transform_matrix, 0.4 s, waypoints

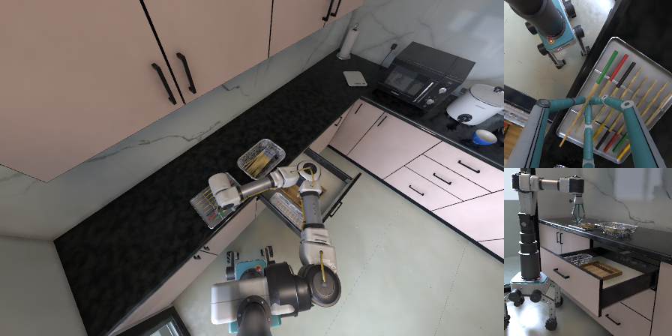R 420 86 248, 1 0 -100, 80 60 1, 5, tips 0 -11 199, 6 5 199, -6 5 199. Base. Camera 124 -11 1163, 49 -6 -87, -12 -99 0
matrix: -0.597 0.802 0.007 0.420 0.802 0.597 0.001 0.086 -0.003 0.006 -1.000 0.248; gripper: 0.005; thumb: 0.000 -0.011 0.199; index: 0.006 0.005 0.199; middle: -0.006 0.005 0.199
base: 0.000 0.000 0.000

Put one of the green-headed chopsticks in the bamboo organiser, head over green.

matrix: -0.785 0.620 0.000 0.441 0.620 0.785 -0.001 0.002 0.000 -0.001 -1.000 0.299; gripper: 0.000; thumb: 0.000 -0.005 0.197; index: 0.001 0.000 0.197; middle: -0.001 0.000 0.196
